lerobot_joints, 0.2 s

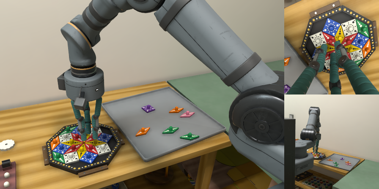R joints -12 -19 47 85 -14 56 -6, 583 259 66, 1 1 -100, -38 92 1, 22. Torso joints 762. Base. Camera -10 365 535, 79 -37 -49, -41 -91 3
{"j1.pos": -12.0, "j2.pos": -19.3, "j3.pos": 46.8, "j4.pos": 85.0, "j5.pos": -14.4, "j6.pos": 55.6, "j7.pos": -6.1, "grip.pos": 17, "t1.pos": 762.2, "forward.pos": 0.0, "left.pos": 0.0, "turn_left.pos": 0.0}

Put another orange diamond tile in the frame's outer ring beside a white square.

{"j1.pos": -9.4, "j2.pos": -17.8, "j3.pos": 44.7, "j4.pos": 89.6, "j5.pos": -14.1, "j6.pos": 53.4, "j7.pos": -0.8, "grip.pos": 17, "t1.pos": 762.2, "forward.pos": 0.0, "left.pos": 0.0, "turn_left.pos": 0.0}
